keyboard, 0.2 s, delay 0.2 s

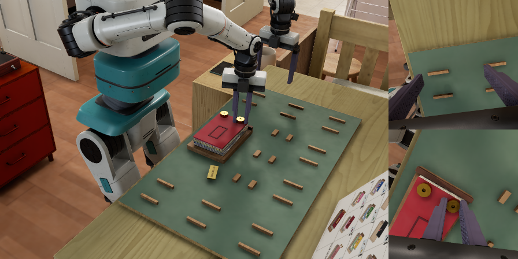R 160 773 1137, 0 100 0, 98 0 -19, 24. L 296 738 1369, 0 100 0, 84 0 -55, 117. Base. Camera 844, 1 58 81, 100 -1 0

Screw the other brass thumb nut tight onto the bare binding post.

R> s1 x11
